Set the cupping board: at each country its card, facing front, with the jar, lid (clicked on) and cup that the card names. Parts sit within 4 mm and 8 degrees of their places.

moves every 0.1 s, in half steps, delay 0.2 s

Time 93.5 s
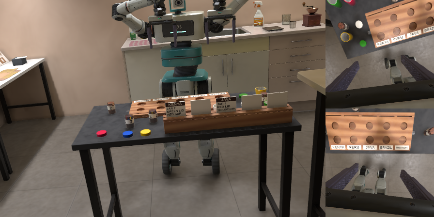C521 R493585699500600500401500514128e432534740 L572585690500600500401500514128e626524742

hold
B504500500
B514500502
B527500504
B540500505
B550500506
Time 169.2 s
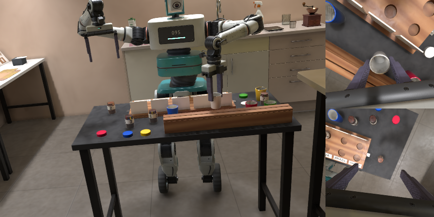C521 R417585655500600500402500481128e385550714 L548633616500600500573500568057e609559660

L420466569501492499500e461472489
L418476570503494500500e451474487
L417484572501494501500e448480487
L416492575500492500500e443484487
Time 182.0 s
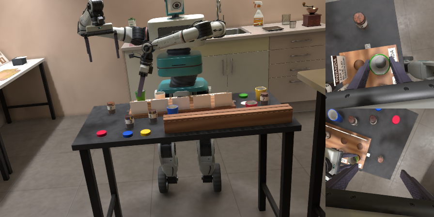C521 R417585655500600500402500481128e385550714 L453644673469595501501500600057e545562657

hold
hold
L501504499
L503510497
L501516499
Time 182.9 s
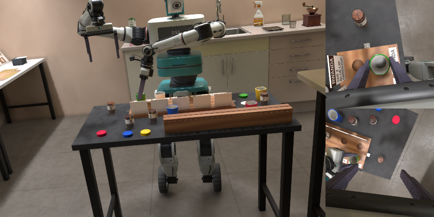C521 R417585655500600500402500481128e384550714 L454648672469595501500500600057e545564657

hold
hold
L500500500499500499517
hold
L500500500500500500500
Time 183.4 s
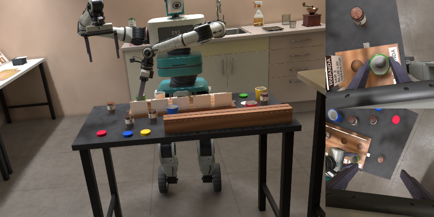C521 R417585655500600500402500481128e384550714 L454649672469595500500500600057e545565657

Le499492501
hold
L500500500
hold
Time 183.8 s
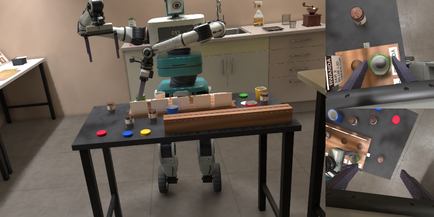C521 R417585655500600500402500481128e384550714 L454649672469595500500500600074e545564657

hold
L500482500
L507464499
L537456491
L569456481
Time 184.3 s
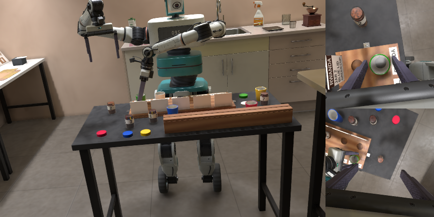C521 R417585655500600500402500481128e384550714 L454646672469595500500500600074e546562657

L592464477500500497500
L602474476500500494500e590470487
L605480476500500492500e590472492
L606482475500500492500e594482497
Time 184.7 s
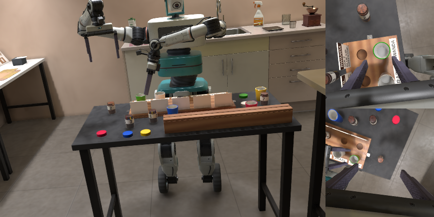C521 R417585655500600500402500481128e384550714 L469638668470595500500500600074e564556653

L606482475500500492500e592482504
L606484475502500490500
L606486475502500490500
L608486474499500490500
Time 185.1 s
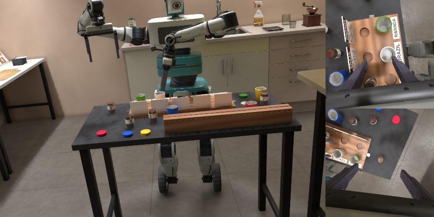C521 R417585655500600500402500481128e384550714 L495633663476597500500500600074e585552654

L608486474499500490500e589490528
L606486475500500492500e587492535
L606486475500500492500e586498539
L609488475499500490500e582500544
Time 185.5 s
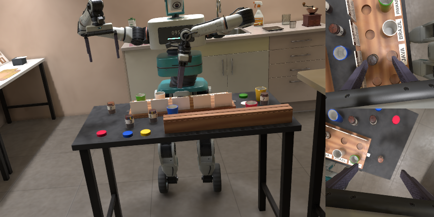C521 R417585655500600500402500481128e384550714 L519630657481598500500500600074e605551660

L608488474499500490500
L606488475502500490500
L608486474502500490500
L608486474499500490500
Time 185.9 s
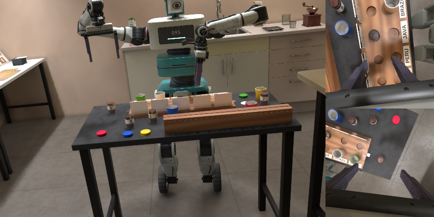C521 R417585655500600500402500481128e384550714 L542627652487599500500500600074e623552671

L606488475499500490500e555510556
L606488475500500492500e549512555
L605488473500500492500e540512550
L606488472499500490500
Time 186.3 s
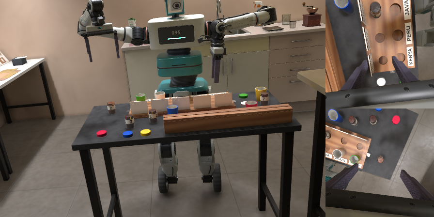C521 R417585655500600500402500481128e384550714 L565624647492600500500500600074e636556683

L608488474499500490500
L608486474500500492500
L605488473499500493500
L596488476
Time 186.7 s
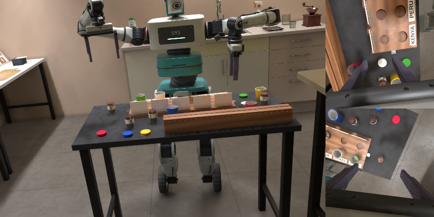C521 R417585655500600500402500481128e385550714 L589621642497600501501499600074e643560694

L575490482499498496500
L550494487
L526498493500500497500
hold
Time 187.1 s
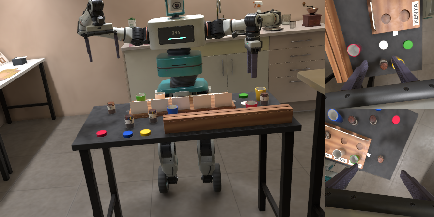C521 R417585655500600500402500481128e385550714 L605619638499600500500500600074e646563700

hold
hold
hold
B499500501
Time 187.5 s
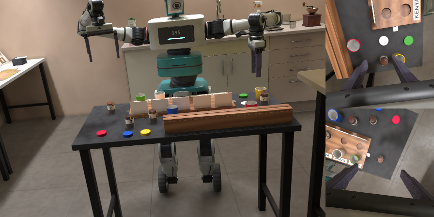C521 R417585655500600500402500481128e385550714 L606619637500600500500500600074e646563700

B499500511
B500500528
R501500499 L503500500 B501500544
R503500497 B500500551
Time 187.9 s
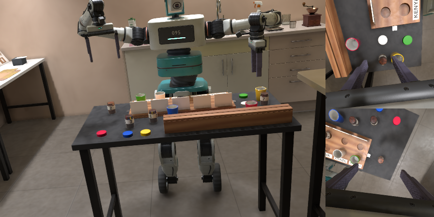C521 R422585649500600500403500476128e386550710 L612619643500600500495500600074e648563705

B500500547
B500500533
hold
R497502500 L497500497
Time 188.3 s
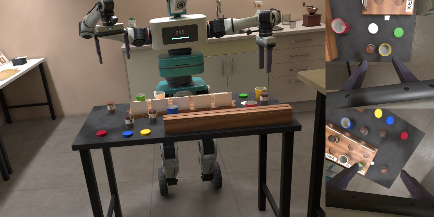C521 R435585639500600500407500464128e392550692 L624619655500600500483500598074e653563723

hold
hold
hold
R494514505500500500460
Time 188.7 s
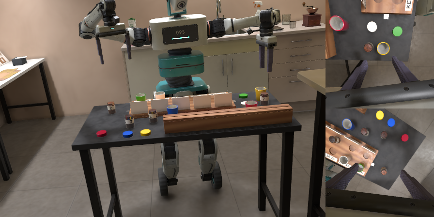C521 R434586639500600500406500465128e392550692 L624619655500600500483500599074e652563723

R487534512500500500460
R479558521503500500460
R473576530504500502460
R468588534504500502460
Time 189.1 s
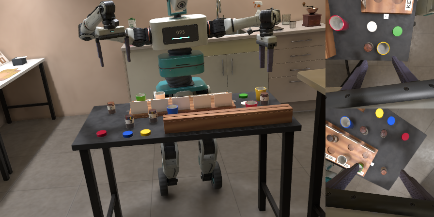C521 R431595642500600501406500465092e389554695 L624619655500600500483500599074e652563723

R467590535504500502477
R467592535507500502500
R468590536507500502500
R467590535505500503500
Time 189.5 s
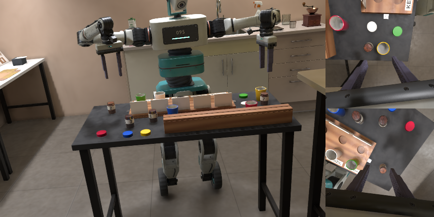C521 R425612649498600505407500465061e383564705 L624619655500600500483500599074e652563723

R467590535504500502500
R468588534504500502500
R470584532504500502500
R476564524
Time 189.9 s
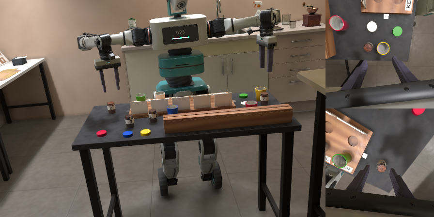C521 R417635657497600509406500465061e380571715 L624619655500600500483500599074e652563723

R485540516
R494520508
R499506501
hold
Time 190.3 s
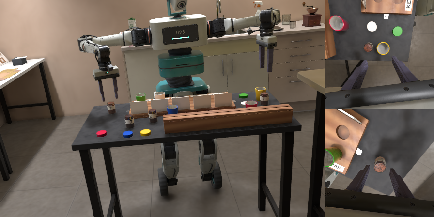C521 R414642661496599509406500465061e380573720 L624619655500600500483500599074e652563723

hold
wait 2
R499512501
R500526503
R500542503
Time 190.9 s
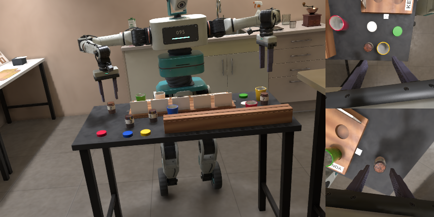C521 R414643660496600509406500465061e380573720 L624619655500600500483500599074e652563723

R499550501
R500544500
R500530500
R500514500500500500500
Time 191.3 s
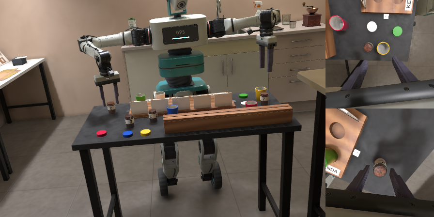C521 R414653661496599510406500465061e380573719 L624619655500600500483500599074e652563723

hold
hold
R500500500500500500470
hold
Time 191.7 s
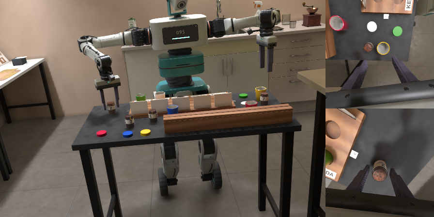C521 R414655661496599510406500465061e380573718 L624619655500600500483500599074e652563723

hold
hold
hold
hold
hold
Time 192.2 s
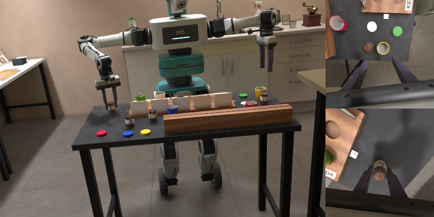C521 R414655661496599510406500465042e380573718 L624619655500600500483500599074e652563723

hold
R500484500
R506468500
R530456495
R557450486
R578460479e512478436 Le499500501
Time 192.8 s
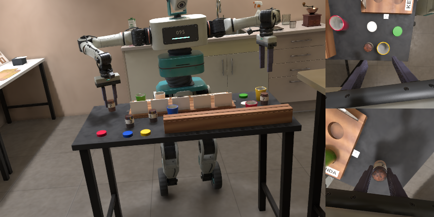C521 R418647660496600509406500465042e380573718 L624619655500600500483500599074e652563723

R590474478e518468425
R593484478e526470418
R596494479e533478414
R595502477e539478417
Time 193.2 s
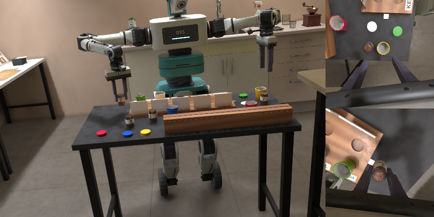C521 R437642655496599510406499465042e384567701 L624619655500600500483500599074e652562723

R589508480
R563516484
R537524491
R516520497
